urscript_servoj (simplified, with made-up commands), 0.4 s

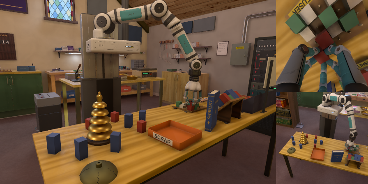R joints -58 72 77 2 32 45, 365 500 777, -2 -1 -100, 98 20 -2, 26, tips 0 -23 146, 21 -6 145, 6 19 143, -7 19 143, -20 -5 146. Torso joints 813. Camera 1189 -279 1055, -89 41 -19, 42 91 2
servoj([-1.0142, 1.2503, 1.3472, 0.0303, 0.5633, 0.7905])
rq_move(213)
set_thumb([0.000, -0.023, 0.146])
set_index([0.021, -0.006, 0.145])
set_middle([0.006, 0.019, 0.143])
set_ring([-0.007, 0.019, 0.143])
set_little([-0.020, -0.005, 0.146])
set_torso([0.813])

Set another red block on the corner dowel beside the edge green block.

servoj([-1.0148, 1.2446, 1.3574, 0.0306, 0.5577, 0.7907])
rq_move(210)
set_thumb([0.000, -0.024, 0.146])
set_index([0.022, -0.007, 0.145])
set_middle([0.007, 0.019, 0.143])
set_ring([-0.009, 0.020, 0.144])
set_little([-0.022, -0.006, 0.146])
